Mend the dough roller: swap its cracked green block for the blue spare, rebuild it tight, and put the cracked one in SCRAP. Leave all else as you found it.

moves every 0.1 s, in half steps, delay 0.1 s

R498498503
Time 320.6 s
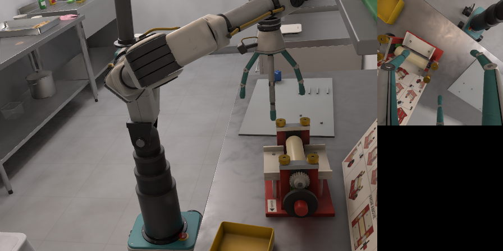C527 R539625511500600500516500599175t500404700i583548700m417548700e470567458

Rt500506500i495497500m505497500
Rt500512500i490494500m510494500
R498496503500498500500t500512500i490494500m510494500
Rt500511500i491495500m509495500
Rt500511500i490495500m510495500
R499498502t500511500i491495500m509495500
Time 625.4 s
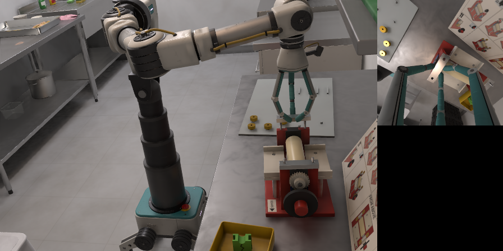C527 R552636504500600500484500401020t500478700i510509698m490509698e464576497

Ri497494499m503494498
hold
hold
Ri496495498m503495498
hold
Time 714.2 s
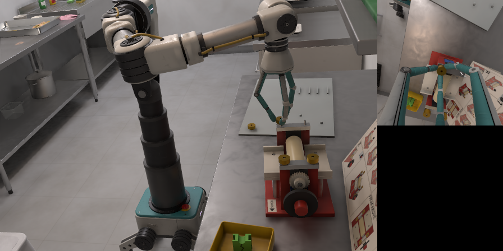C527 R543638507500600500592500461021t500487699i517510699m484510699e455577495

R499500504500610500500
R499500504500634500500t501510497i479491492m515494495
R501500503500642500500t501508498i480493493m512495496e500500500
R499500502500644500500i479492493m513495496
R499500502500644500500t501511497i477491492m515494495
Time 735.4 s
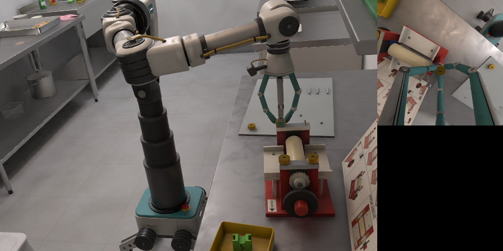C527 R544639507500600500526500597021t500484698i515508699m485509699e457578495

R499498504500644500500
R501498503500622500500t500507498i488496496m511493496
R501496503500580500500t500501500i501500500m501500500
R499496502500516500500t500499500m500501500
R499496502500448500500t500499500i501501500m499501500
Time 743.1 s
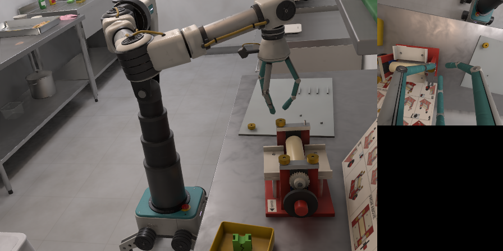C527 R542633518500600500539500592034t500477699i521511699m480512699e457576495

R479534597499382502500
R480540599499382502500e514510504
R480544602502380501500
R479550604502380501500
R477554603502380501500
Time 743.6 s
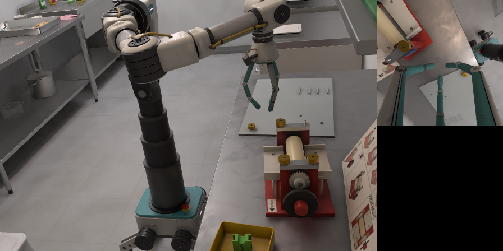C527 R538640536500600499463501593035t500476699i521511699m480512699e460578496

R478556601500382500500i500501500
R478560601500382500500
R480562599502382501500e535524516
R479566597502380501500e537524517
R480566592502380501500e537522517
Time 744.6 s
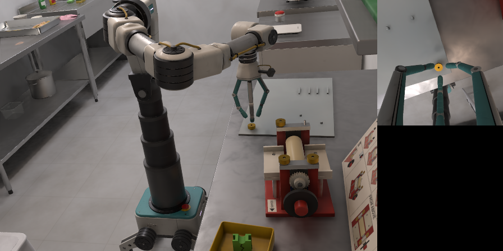C527 R530669573500600500414500449035t500476699i521512699m480512699e476590504

hold
hold
hold
hold
R499510502
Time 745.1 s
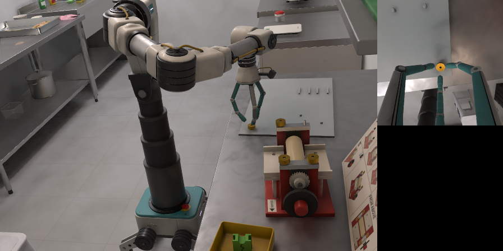C527 R530671574500600500421500439035t500476699i521512699m480512699e477590504

R501522503
R499530502
R499528502t500501500i498499500m502498500
R498518503t500504500i496498500m504497500
Ri496498500
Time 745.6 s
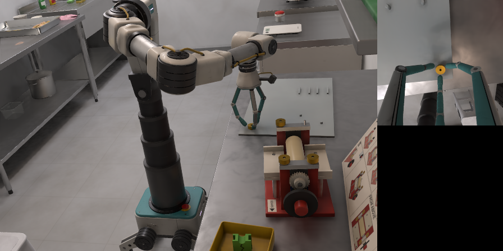C527 R530676574500600500421500439033t500477699i520512699m481511699e477592505

Rt500503500i496497500m504498500
Rt500503501i496497500m504498500
R499498502t500503501i501500500m500501500
Rt500504500i501501500m499501500
Rt500503498i493497498m506497498
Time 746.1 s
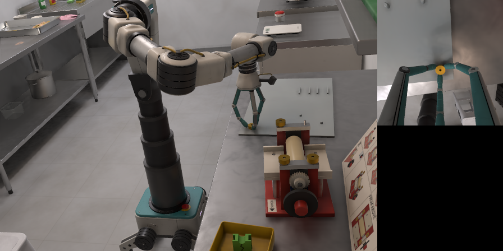C527 R530676574500600500421500439026t500482700i518510700m483510700e477593505

Rt500509496i485492495m514491495
R499490502500496500500t500514495i478487492m521488492
R500474500500490500500t500515495i478487491m521489492
R505454489500476500500
R513438470500458500500
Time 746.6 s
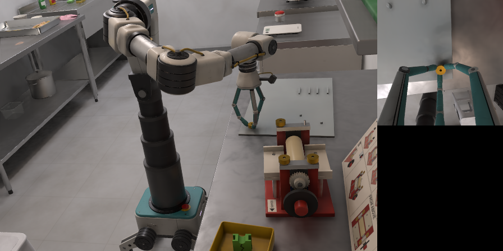C527 R530674574500600500423500437021t500484698i516509699m485508699e477592505

R522426445500440500500
R531418425500428500500
R537414412500424500500
R540416404500424500500e463460480
R542420401500424500500e468462483
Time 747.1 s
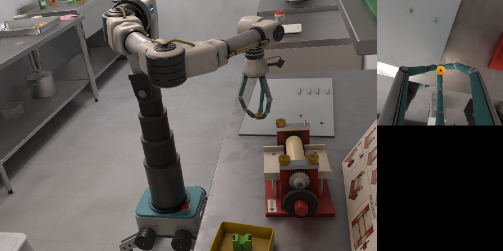C527 R536659560500600500458500409021t500484698i516509699m485508699e472585501

R542422398500424500500
R543426396500424500500
R544428395499424502500
R544432395497424501500
R545434393498422499500i479486491m521490492
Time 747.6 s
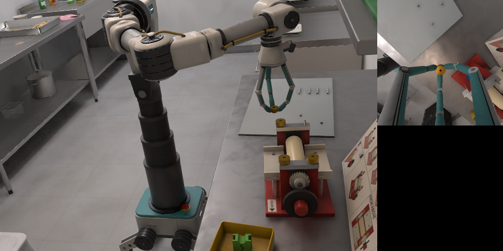C527 R546643538500600501511501401021t500484698i516509699m485508699e467579498

R546438391498418499500
R545442388498414499500
R545454393498412499500
R543470399500412500500
R533490418498422499500
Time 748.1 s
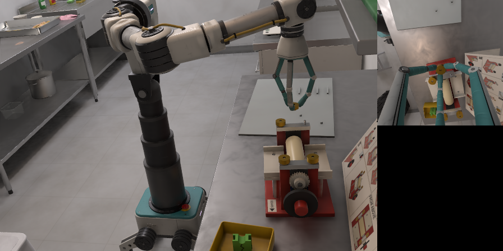C527 R556632514500600501565501424021t500484698i517508699m486508699e469574499

R522510445498436499500
R512516472498456499500
hold
R501504498498490499500t500514496i477488491m519489492
hold
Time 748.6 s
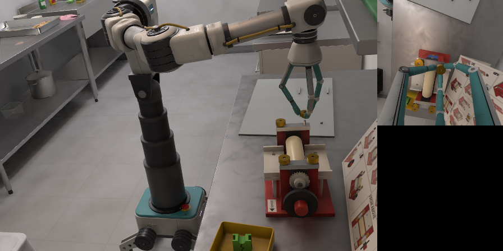C527 R560634504500600501588501453021t500484698i517508699m486508699e472574501

hold
hold
R498502503
R498508503
R496512502
R496512502
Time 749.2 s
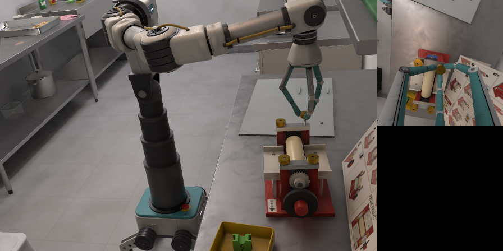C527 R560635504500600500589500454021t500484698i516508699m486508699e471575501

R498508503
R498502503
hold
hold
R498502503
R498508503500508500500
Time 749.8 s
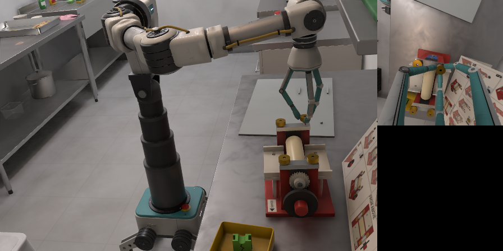C527 R560637504500600500589500454021t500484698i516508699m486508699e471576500

R498510503500546500500e500502500
R499504504500590500500e502500501
R499500504500624500500
R501500506500638500500
R502500504500644500500
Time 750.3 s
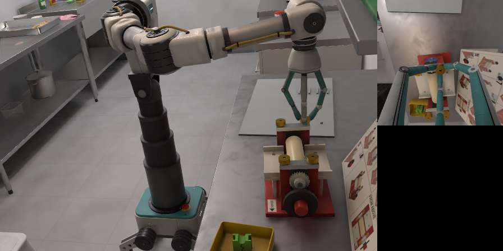C527 R560639504500600500563500423021t500484699i516508699m486508699e471576500

R502500504498644499500
R502500504498644499500
R502500504500644500500t501513496i478487491m520489492e500496500
R502500501500646500500
R502498501500646500500
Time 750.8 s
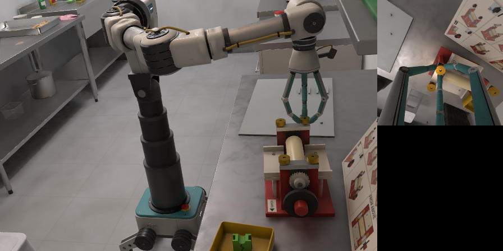C527 R560639505500600500466500406021t500484699i516508699m485507699e471576500

R502498501500646500500
R502500501500644500500
R503500499500644500500
R501500498500644500500
R501500498498644499500
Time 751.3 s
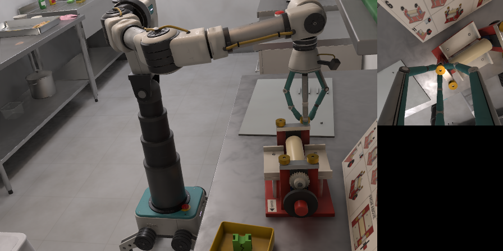C527 R560639505500600500400500493021t500484699i516508699m485508699e472576501

R499500497498644499500
R498500499500646500500
R498500499500646500500
R498500499499646502500
R497500498499644502500e502498501
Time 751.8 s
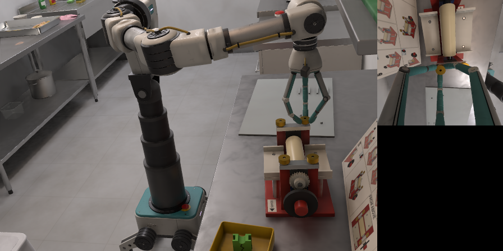C527 R560639505500600500444500583021t500484699i516508699m486508699e472577501

R497500498500644500500
R496500499498644499500
R496500499498646499500
R494500501500646500500
R496500502500644500500t501513496m519488492
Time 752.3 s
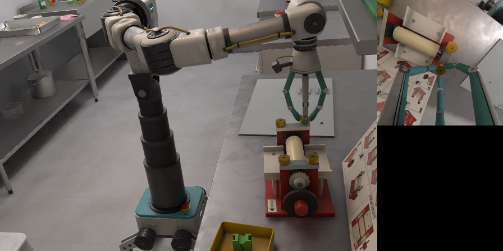C527 R560639504500600500544500590021t500484699i517507699m486508699e471577500

R496500502500638500500t501510497i483490493m514491494
R496500502500600500500t500503499i494497498m505497498
R496500502500550500500t500499500i501500500m500501500
R496500502500476500500t500499500i501501500m499501500
R499500502499416502500t500498500i501501500m498501500
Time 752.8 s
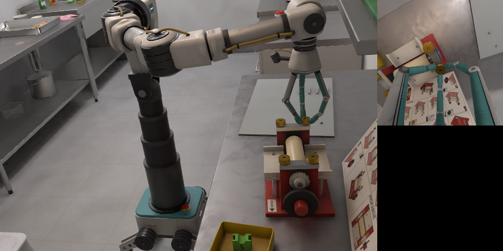C527 R560639504500600500593500538023t500483699i518508699m485509699e471577500

R499498502500378500500t500498500i501501500m498501500e500492500
R499496502500362500500t500497500i503501500m497502500
R499494502500358500500
R498496503500356500500t500498500i501501500m497501500
R499496504500356500500t500498500i500501500m498501500
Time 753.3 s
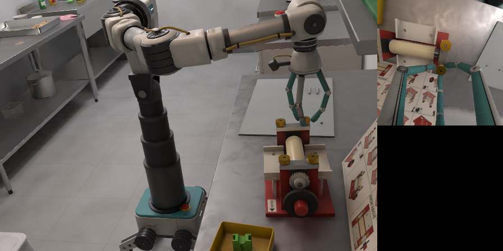C527 R560639504500600500539500592031t500479699i521510700m481511699e471576500

R499496504500356500500i499501500
R499496504500356500500t500498501
R499498504500354500500i500501500
R499498504500354500500i500501500
R499498504500356500500
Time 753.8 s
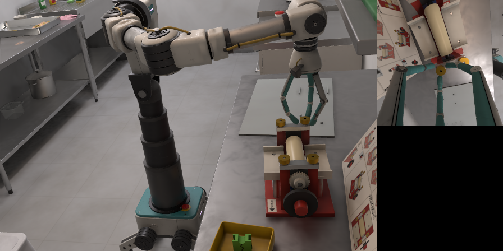C527 R560639504500600500440500580035t500476700i521511700m479512699e472576501

R498496506500356500500
R498496506500356500500
R498496506500356500500e496496499
R498496506501356498500
R497496505501356498500
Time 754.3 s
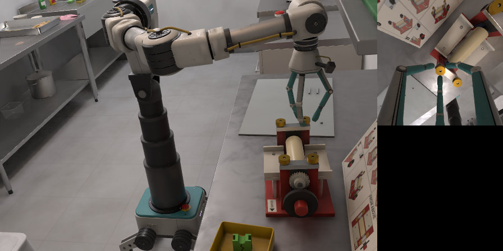C527 R560639505499600500401499489035t500476700i521512700m479512699e472576501

R498496503500356500500
R496496502500356500500
R496496502500354500500
R495496504500354500500
R495496504500356500500
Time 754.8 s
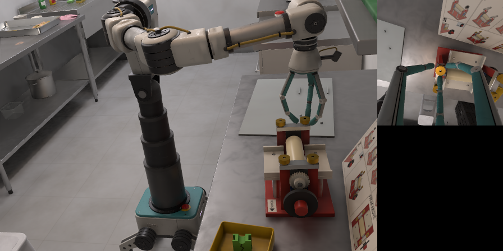C527 R560639505500600500460500408035t500476700i521512700m479512699e471576501

R496498502500356500500
R496498502500356500500e498494499
R496498502500356500500
R496496502500362500500t500504500i497499500m502499500
R498496503500400500500t500506500i496497500m504498500
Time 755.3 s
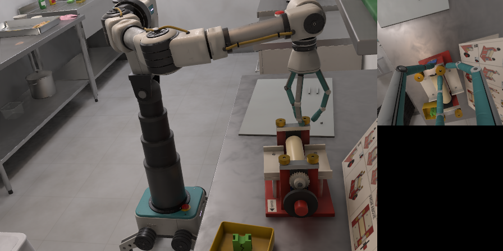C527 R560639505500600500567500426035t500476700i521512700m479512699e471575500

R498496503500442500500t500506500i496497500
Rt500506500i496497500m504498500
Rt500506500i495498500m504498500
Rt500502499i499500499m501500500
R499498502t500507497i491495497m508495497
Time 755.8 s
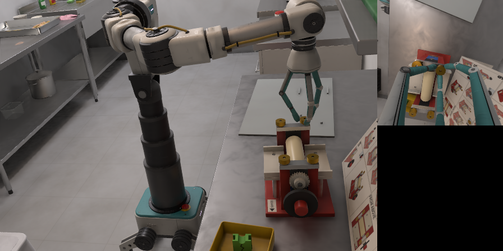C527 R560639505500600500589500454024t500483700i516510700m483510700e471575500

Rt500513495i484490493m516491494
Rt500518493i478487491m521488491
R498496503500526500500t500517494m520489492
R499496504500570500500
R499496504500610500500
R501496503500632500500m519487492
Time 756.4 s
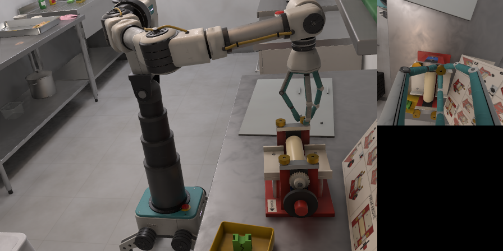C527 R560639505500600500581500442021t500485699i516508699m486510699e471576500

R501496503500640500500i477491491m518486492
R501496503500644500500t500511497i483495495m511489496
R501496503498646499500
R501496503498646499500i484495495m512490495
R499498502500644500500e502498501
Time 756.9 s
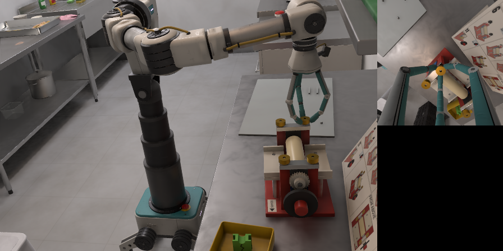C527 R560639505500600500485500401021t500484699i515508699m484509699e471576500

R499498502500644500500
R499498502500644500500
R498498503500644500500
R498498503500644500500
R496496502500646500500
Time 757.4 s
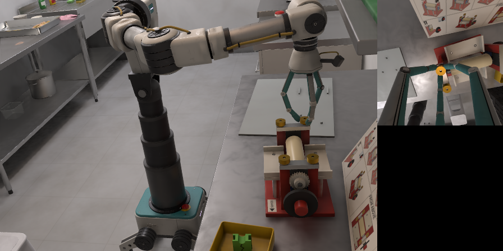C527 R561639505500600500407500463021t500484699i516508699m485509699e471576501

R496496502499646502500t500513496i481494494m515488494
R496496502499644502500t500515495i479493493m517487493
R498498503500644500500t500517494i478492492m519486492
R498498503498644499500e500498500
R498496503498644499500
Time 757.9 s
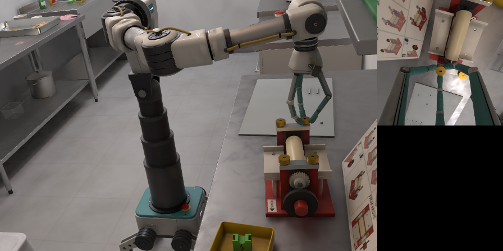C527 R560639504500600500415500553021t500484699i515508699m485509699e472577501

R498496503500644500500
R498496503500644500500t500513496i481494493m516488493
R497498505500646500500t500515495i479493492m518487492
R497498505500646500500t500516495i478492492m519486492
R497498505500646500500t500514496i480493493m517487493
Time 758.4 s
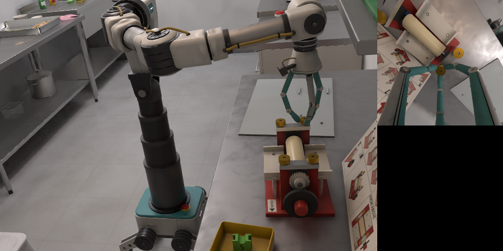C527 R560639504500600500503500600021t500485699i515508699m484509699e471577500

R498496503500644500500t500516495i478492492m520486492
R499498504500644500500e500500500
R499498504500620500500t500508497i489496496m510493496
R498496503498578499500t500501500i499500500m500500501
R499496502500514500500t500499500i501501500m499500500
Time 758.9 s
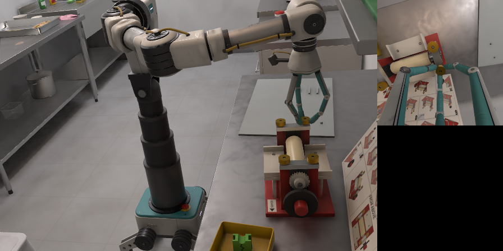C527 R560639505500600500590500544022t500484699i515508699m484509699e471577500

R499498502500444500500t500499500i501501500m499501500
R501498503500394500500t500498500i501501500m498501500
R501498503500368500500t500498500i502501500m498501500
R501496503500358500500t500495500i504502500m496502500
R499496502500356500500i503502500m498502500
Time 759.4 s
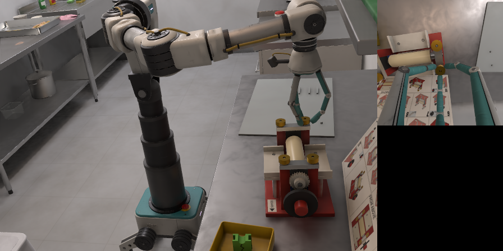C527 R560639504500600500557500582029t500480700i518510700m481511700e471577500

R499496502500356500500t500497500m499501500
R499498502500356500500
R501498503500356500500e502494501
R499498504500356500500
R499496504500356500500
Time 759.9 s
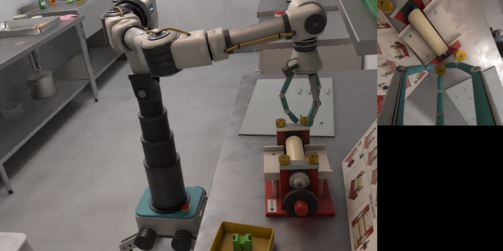C527 R560639504500600500458500591035t500477700i521512700m479512700e472576501

R499496504500356500500
R499496504500356500500
R499498504500356500500
R497498505500354500500
R497498505500354500500
